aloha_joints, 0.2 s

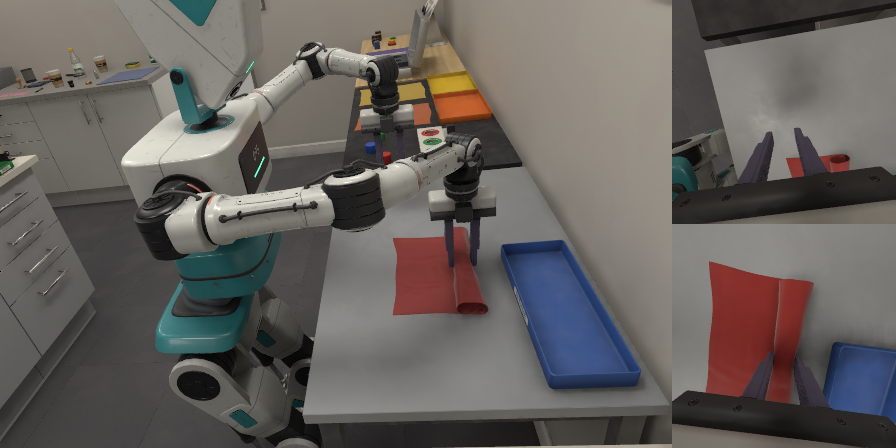R joints 95 6 -103 61 101 -82 -35, 552 -28 33, 0 0 -100, 100 -3 0, 36. L joints 114 55 -104 111 -75 90 -37, 418 247 133, 0 0 -100, 100 -3 0, 38. Torso joints 335. Base. Camera 423 -885 672, -13 85 -51, 99 6 -15
[1.994, 0.951, -1.822, 1.942, -1.311, 1.573, -0.641, 0.30, 1.656, 0.105, -1.796, 1.057, 1.754, -1.427, -0.608, 0.28, 0.335, 0.000, 0.000, 0.000]

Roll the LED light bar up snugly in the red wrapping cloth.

[1.994, 0.951, -1.822, 1.942, -1.310, 1.574, -0.640, 0.30, 1.667, 0.123, -1.803, 1.110, 1.731, -1.403, -0.572, 0.18, 0.335, 0.000, 0.000, 0.000]
